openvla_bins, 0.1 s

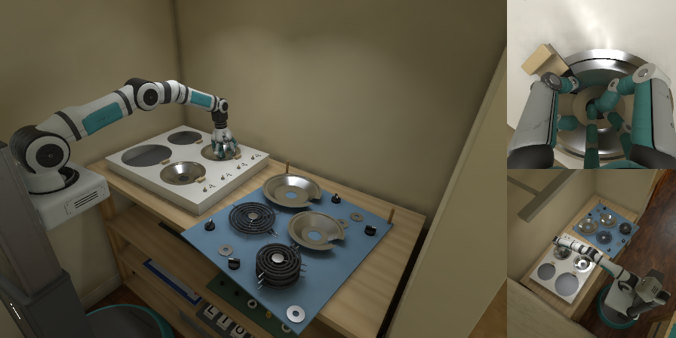R -144 -62 1496, 6 90 43, -79 -22 57, 31, tips 0 -37 148, 27 -8 110, 5 14 148, -10 15 147, -26 -8 109. Base. Camera 761, 2 -86 -51

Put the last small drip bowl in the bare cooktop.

128 128 128 128 128 128 50 128 130 128 128 128 128 129 128 128 127 128 128 128 128 128 128 128 128
